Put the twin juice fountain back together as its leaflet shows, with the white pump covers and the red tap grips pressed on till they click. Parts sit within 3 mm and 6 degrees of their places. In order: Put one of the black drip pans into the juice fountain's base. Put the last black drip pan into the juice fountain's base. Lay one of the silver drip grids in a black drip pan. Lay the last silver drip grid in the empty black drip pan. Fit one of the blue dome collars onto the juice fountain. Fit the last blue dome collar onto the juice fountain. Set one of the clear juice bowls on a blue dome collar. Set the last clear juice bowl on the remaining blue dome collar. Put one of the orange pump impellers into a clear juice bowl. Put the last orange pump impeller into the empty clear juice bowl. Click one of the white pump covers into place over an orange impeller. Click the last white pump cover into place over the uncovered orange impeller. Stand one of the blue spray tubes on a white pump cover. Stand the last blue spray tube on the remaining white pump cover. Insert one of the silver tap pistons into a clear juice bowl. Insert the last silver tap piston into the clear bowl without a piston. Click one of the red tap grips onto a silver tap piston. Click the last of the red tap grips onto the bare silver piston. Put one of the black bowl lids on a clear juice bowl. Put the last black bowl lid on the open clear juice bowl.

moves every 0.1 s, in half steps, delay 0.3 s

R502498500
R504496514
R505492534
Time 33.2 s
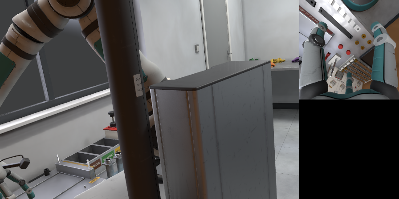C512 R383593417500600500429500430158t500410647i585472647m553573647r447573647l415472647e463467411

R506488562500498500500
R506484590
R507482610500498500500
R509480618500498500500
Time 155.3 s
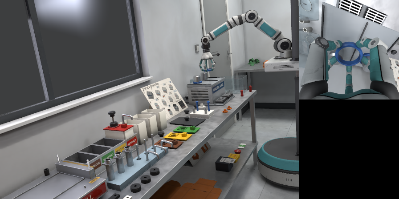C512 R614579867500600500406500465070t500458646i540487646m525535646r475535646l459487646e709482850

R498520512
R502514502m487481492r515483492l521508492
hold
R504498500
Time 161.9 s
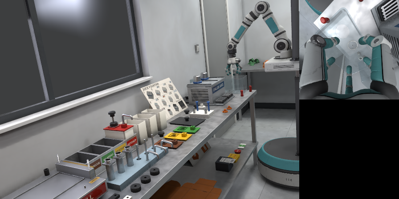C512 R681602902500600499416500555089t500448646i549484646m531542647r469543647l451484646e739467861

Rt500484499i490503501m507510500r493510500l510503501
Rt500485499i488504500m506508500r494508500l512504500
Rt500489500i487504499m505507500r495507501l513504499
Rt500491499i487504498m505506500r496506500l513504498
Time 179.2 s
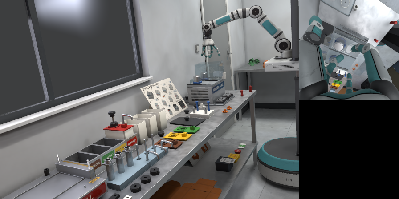C512 R625551891498600502540503408158t500399641i523493647m554575646r446575645l477492647e722473856

R506498566498564504500
R504506560498564504500
R499518554498564504500
R497528552500566504500
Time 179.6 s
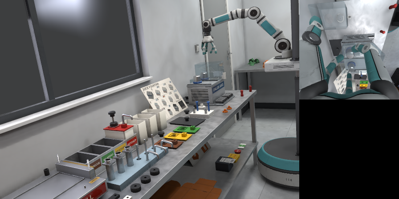C512 R627546907497600503491503400158t500399641i523493647m554575646r446575645l477492647e721476862

R495538548500566504500
R493544544498564504500
R491554538498564506500
R489562534498566506500
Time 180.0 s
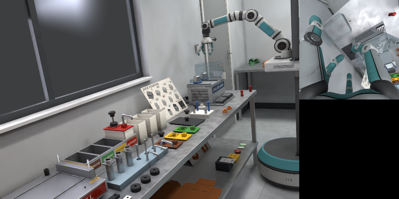C512 R627550920496600503445500417158t500398641i523493647m554575646r446575645l477492647e718480868

R487570532498566506500
R483576530496564506500
R483580526496564504500
R483582526496566504500
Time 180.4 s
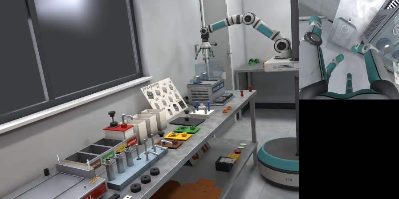C512 R624562928494600504412497453158t500398641i523493647m554575646r446575645l477492647e714486873

R483582526498566506500
R483580526498564506500
R485576524496560506500
R485570522496556506500
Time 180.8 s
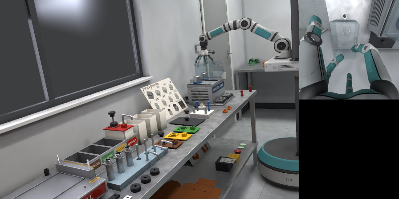C512 R619582935493600505401493508158t500398641i523493647m554575646r446575645l477492647e706498879

R490554516498544506500
R494534510500528504500
R498514506500514502500
hold
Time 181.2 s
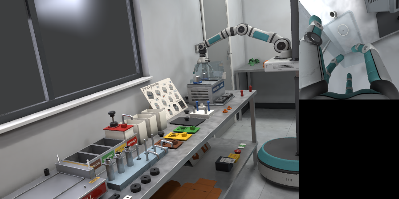C512 R615597940492600505412491546158t500398641i523493647m554575646r446575645l477492647e703506883

hold
R504498500
hold
hold
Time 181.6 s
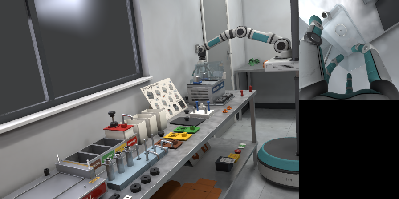C512 R614602942491599506419489558158t500398641i523493647m554575646r446575645l477492647e701510884

hold
R496510516500498500500
R489526532500496500500
R489548532
R495562522
R500574512
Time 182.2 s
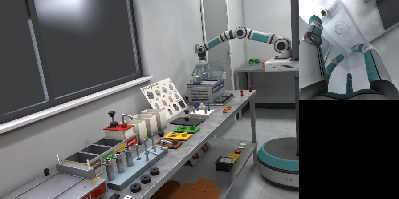C512 R613603944491599506418489557158t500398641i523493647m554575646r446575645l477492647e701512885

R502578504
R502566500
R502544500
R504520498
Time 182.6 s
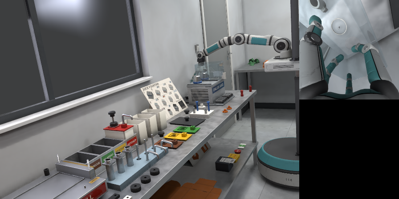C512 R612618948492599506418490556158t500398641i523493647m554575646r446575645l477492647e698525889

hold
R502498500
hold
hold
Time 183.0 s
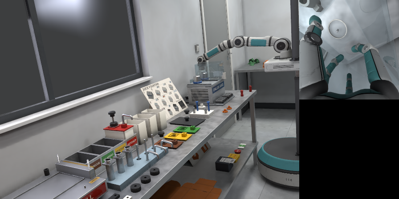C512 R612627948491599506418490556158t500398641i523493647m554575646r446575645l477492647e697531889

Rt500502501i510497500m505506496r495507496l491497500
Rt500487490i509497499m509512491r490514490l492497499
Rt500478483i509497500m509512491r490513490l491497499
Ri511496501m508512491r491511491l489497500
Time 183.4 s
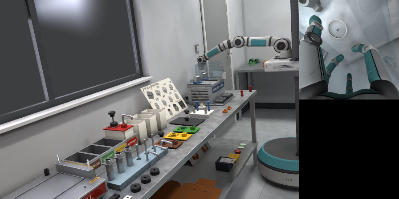C512 R611627948491599506418490556158t500398641i523493647m554575646r446575645l477492647e696531889

Rt500488489i510497500m508511490r491511489l489497500
Rt500490490i508497500m509513488r490513488
Rt500491492i511497500m510514488r491514488l487496501
Rt500494493i513497500m510513488r492513489l486497501
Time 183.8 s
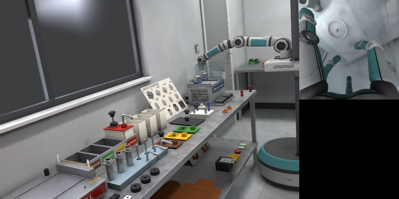C512 R611627948491599506418489556158t500386633i534489647m560583640r439583640l467489646e696531889

Rt500495494i514497501l485497502
Rt500494493m511514487
Rt500498496i515497502m511513488l486497501
hold
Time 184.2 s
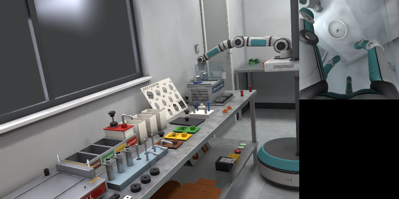C512 R612627948491599506418490556158t500387632i533489646m560584640r439583639l467489646e696531889

R502494500t500494495i508497500m507509491r491511490l491496499
R502474500t500493496i510495499m505506493l491494498
R504446500t500494497i509495498m505505494l492494498
R510410494t500494497i510497499m506506493l490495500
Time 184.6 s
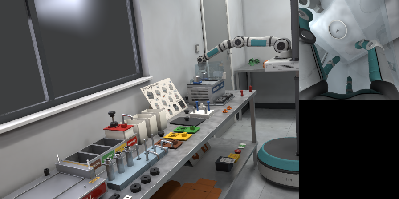C512 R612627948492599506418490556158t500388630i536489647m561584640r440584639l466490647e696531889

R520388487t500493495i512498500m509509491r491511490l486497501
R529372481t500491493i515499501m509510490l482498503
R535372479
R537372477
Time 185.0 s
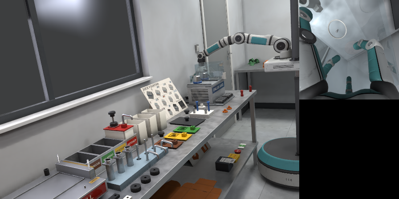C512 R613614947491599506418489556158t500386631i531488645m560583639r439583639l469487644e698523888

R537374477498498498500t500495495i512499502m507509493r492512491l490501501
R537374477i519499503r493512491l486502500
R537376477t500496495i520500503r493512490l486504499
R537380477i520500502r491513488l486505499
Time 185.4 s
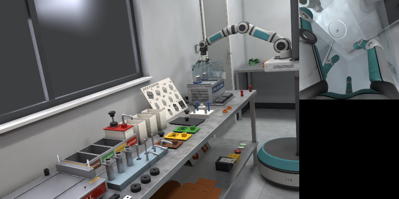C512 R620587943491599506418489556158t500386632i532488645m561584638r439583639l466486647e706501883

R533388479i517500501m508509492l486505499
R526412485t500492494i513501499r490510490l485503500
R518440492
R510470496
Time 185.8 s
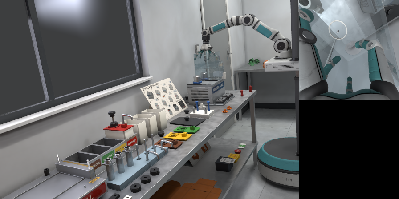C512 R627561938491599506417489555158t500388632i537489648m561585637r440586638l467491645e715487877

Rt500492494i507496499m508509492r491509491l488494502
Rt500489493i509494499r489508491l485491503
Rt500489492i508493498m509508492r488508490l484489503
R504494500t500489492m510509491r488508490l484490503
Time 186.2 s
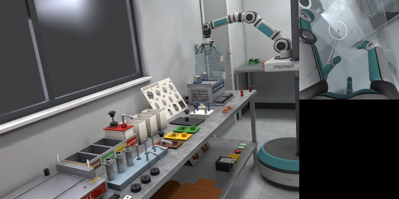C512 R630551936491599506417490555158t500389632i535490647m561586637r440586638l468491645e719482874

R504486500i512497500m511510490l485494501e498492502
R504470500i516500502m511510490r489510490l487500499e498476502
R504454500e498462502
R504446500e498458502
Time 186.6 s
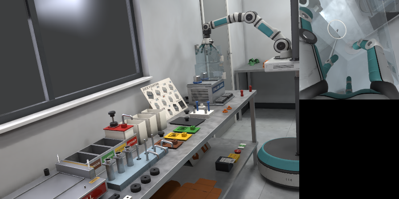C512 R630551936491599506417490555158t500386631i531486644m560583640r439582639l463483648e719482874

R504444500e498458502
R504450500e498460502
R504460500e496462502
R502478500e496478502
